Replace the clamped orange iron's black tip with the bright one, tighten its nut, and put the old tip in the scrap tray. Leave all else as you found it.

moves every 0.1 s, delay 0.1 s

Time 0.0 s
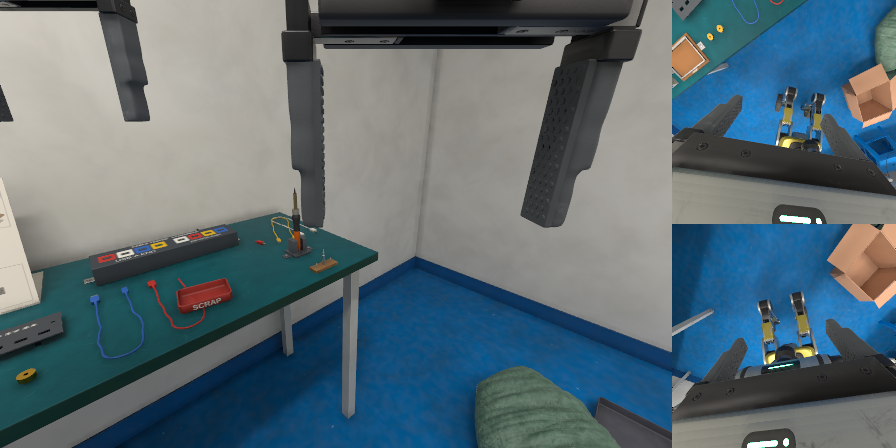C520 R513514286500600500600500501110e578478262 L443501314500600500600500500110e419476253

hold
B502500501
B509500502
B518500504
B527500506
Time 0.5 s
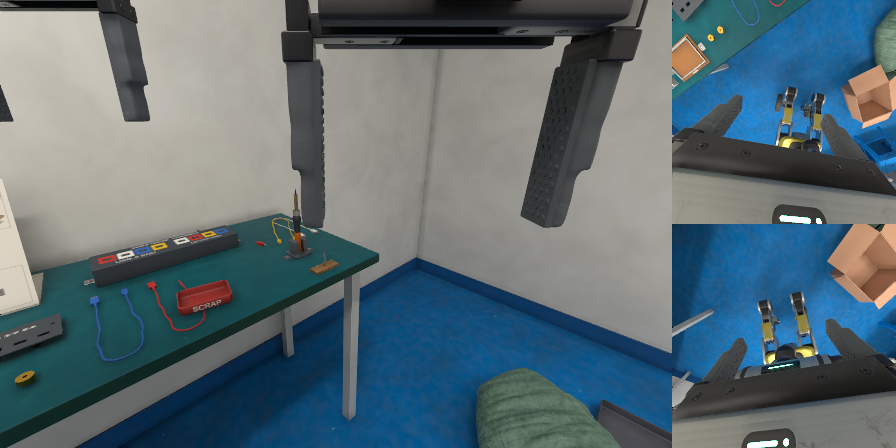C520 R513514286500600500600500501110e578478261 L443501314500600500600500500110e419476252

B535500508
B543500509
B550501511
B556501512
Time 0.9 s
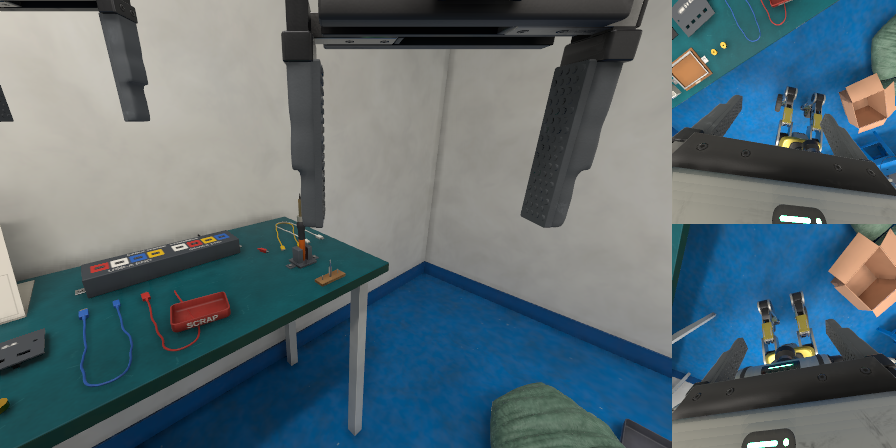C520 R513514286500600500600500501110e578478262 L443501314500600500600500500110e419476253

B561501514
B565501514
B568501515
B569501516
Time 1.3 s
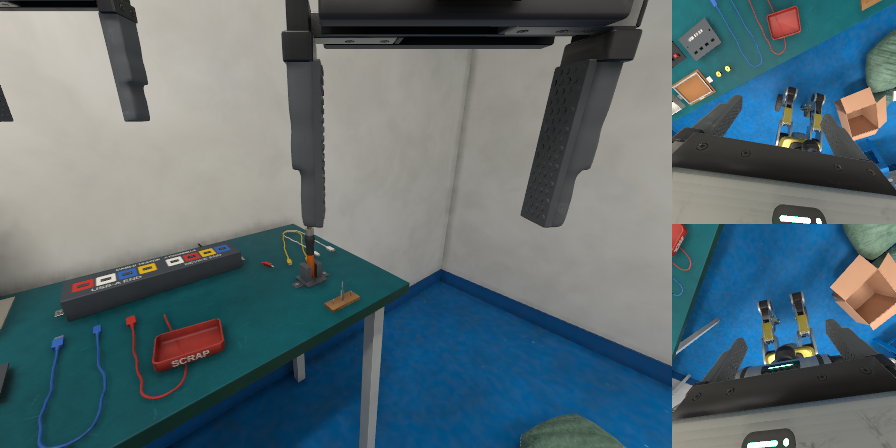C520 R513514286500600500600500501110e578478262 L443501314500600500600500500110e419476253

B570501516
B570501515
B568501515
B565501515
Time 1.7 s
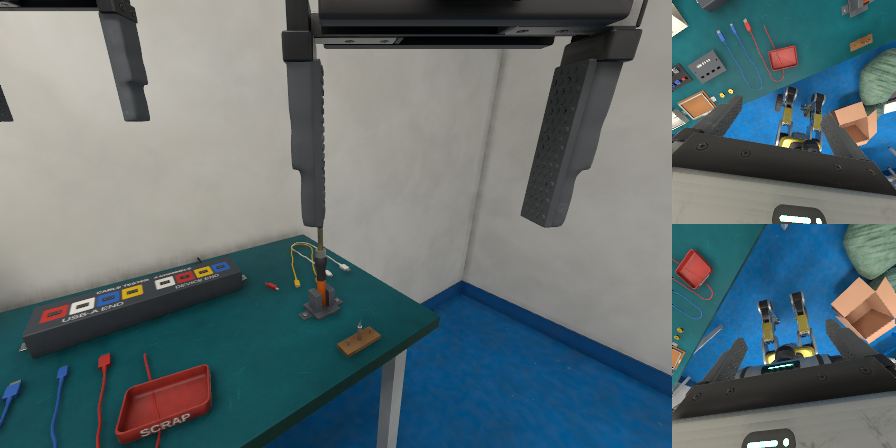C520 R513514286500600500600500501110e579478258 L443501314500600500600500500110e419476250

B561501514
B557500512
B551500511
B544500510
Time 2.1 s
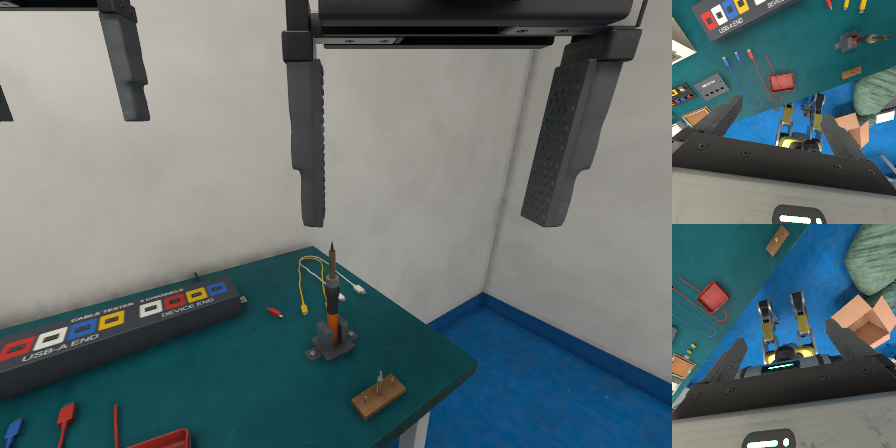C520 R513514286500600500600500501110e578478262 L443501314500600500600500500110e419476253

B536501508
B528501506
B519500505
B511500503
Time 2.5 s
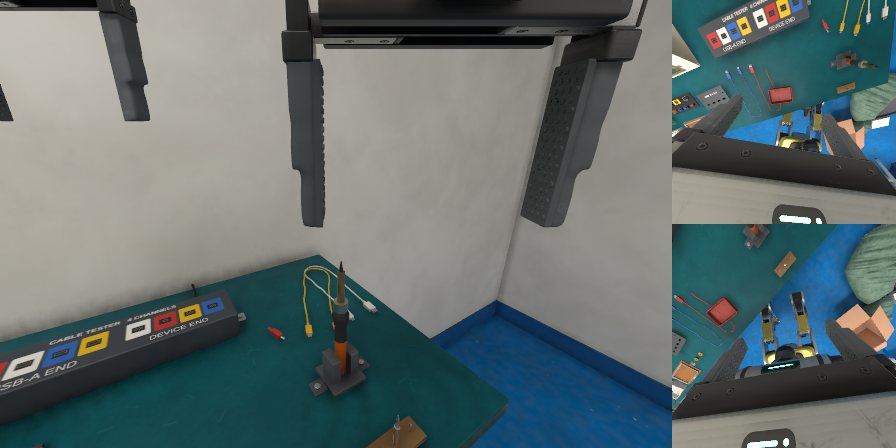C520 R513514286500600500600500501110e578477262 L443501314500600500600500500110e419475253

hold
hold
hold
hold
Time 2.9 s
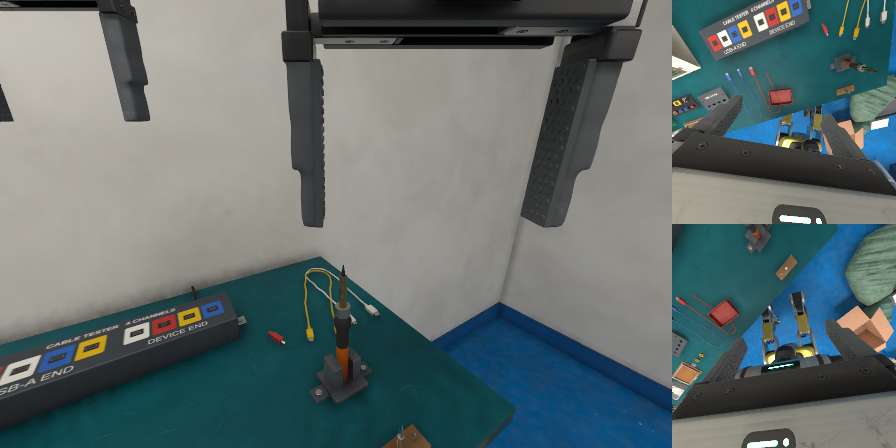C520 R513514286500600500600500501110e578478262 L443501314500600500600500500110e419476253

hold
hold
R502501501500501500460 L502501501500501500460
R506502504500502500460 L507504502500502500500e498503505
R513505509500504500460 L518511506500505500500e497506513
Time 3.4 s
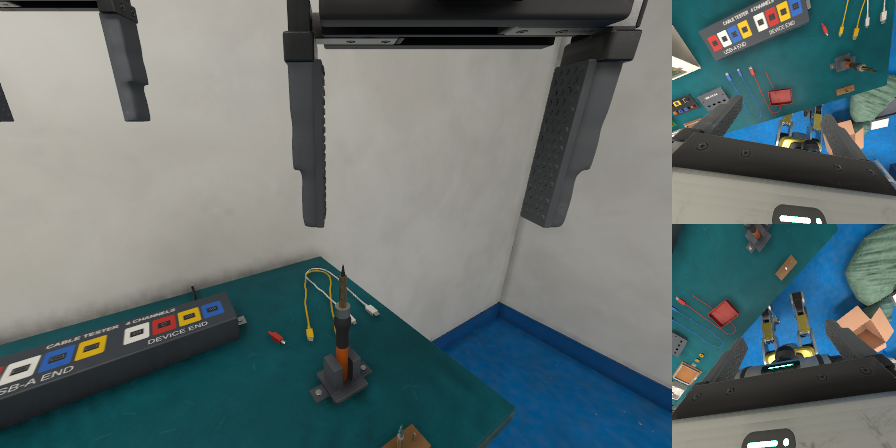C520 R514514287500600500600500500081e579478262 L444501314500600500600500499110e419476254

R521508514500506500464 L529518510500508500500e499509520
R531511519500509500500 L538524513500511500500e503511527
R539514524500512500500 L544526514500513500500e507513532
R542515526500513500500 L546527514500513500500
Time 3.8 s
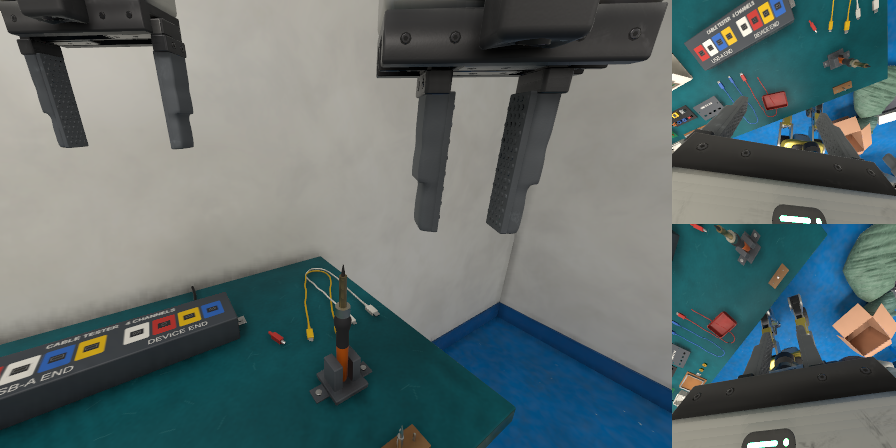C520 R522517292500600500600500491034e585480262 L455508318500600500599500489081e419479261

R542515527500513500500 L546527515500513499500
R542515526500513500500e522515499 L546527515500514499500
R542515526500513499500e520514497 L545527515500514500500
R542514526500513499500e518514499 L545528514500513500500
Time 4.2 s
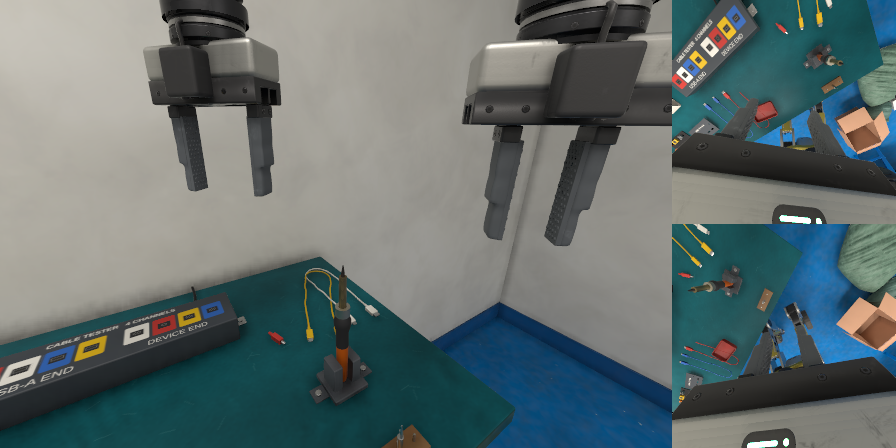C520 R540524304499600500596500472034e597487262 L475520324500600500595500469070e428483273

R542514526500513500500e517515500 L545528514501513499500
R541515526500512500500e515514500 L543528514501513499500
R539514525501512499500 L539529513500511500500
R531511520501510499500 L529531510500508500500
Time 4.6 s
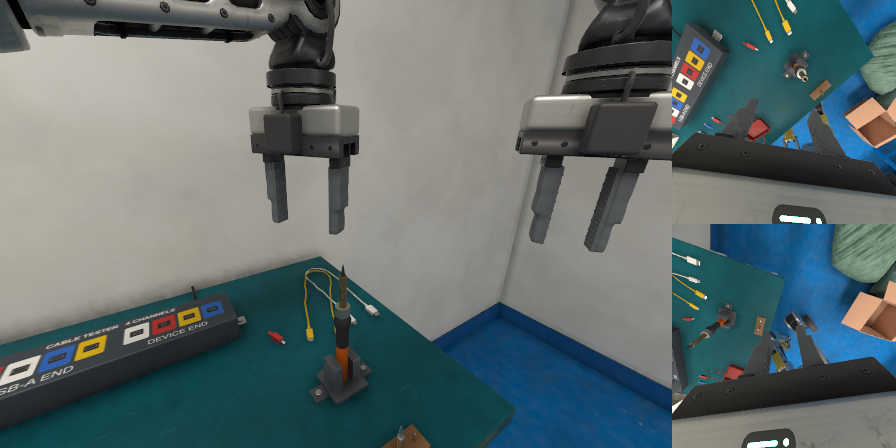C520 R558530315499600499589500454034e604494262 L494532331500600500587500451070e442488282

R522508514500507500500 L518532506500505500500
R513505508500504500500 L507530502e501507506
R507502504 L502528500e496505504
R503501502 L500524500e495505503
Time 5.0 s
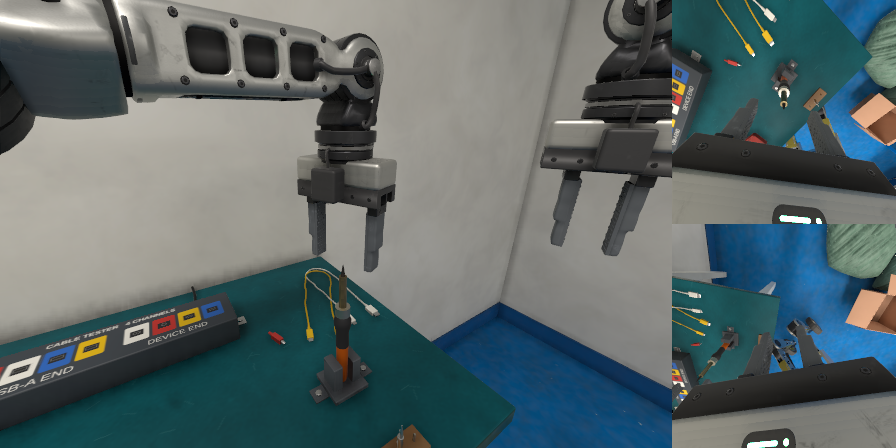C520 R569534322500600500583500444034e607497263 L503546334499600500582500443070e448494287

L499520501e496505503
R500500500500501500500 L500512500
hold
L500500500500501500500
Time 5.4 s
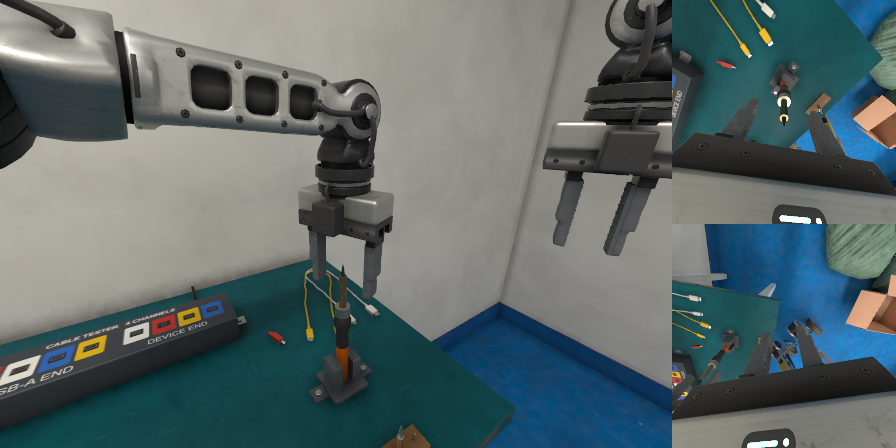C520 R570534322500600500582500443034e607498263 L503554334500600500583500444070e447496289

hold
hold
L499507500500500500480
L499514499e492509507
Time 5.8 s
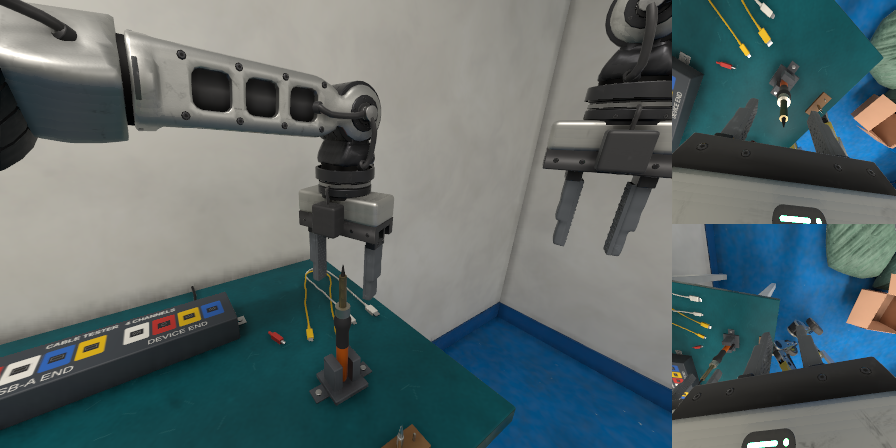C520 R570534322500600500582500443034e607497263 L503554334500600500582500443070e447496289

L499518500
L500518500501500499486
L501516500
L500513500500500500500
